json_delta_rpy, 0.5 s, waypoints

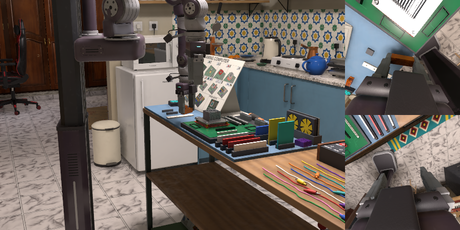R 291 -379 296, 0 0 -100, 0 -100 0, 94. L 340 95 84, 1 1 -100, -76 -65 -1, 59. Base. Camera 39 -1748 512, 12 96 -24, 99 -13 -1

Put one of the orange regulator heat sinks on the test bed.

{"right": {"position": {"x": 0.0, "y": -0.1, "z": -0.1}, "rotation": {"roll": 0.0, "pitch": -0.1, "yaw": 0.0}}, "left": {"position": {"x": 8.2, "y": -74.2, "z": 6.9}, "rotation": {"roll": -0.7, "pitch": 0.3, "yaw": 41.0}, "grip": 0.57}, "base": {"forward": 0.0, "left": 0.1, "turn_left": 0.0}}
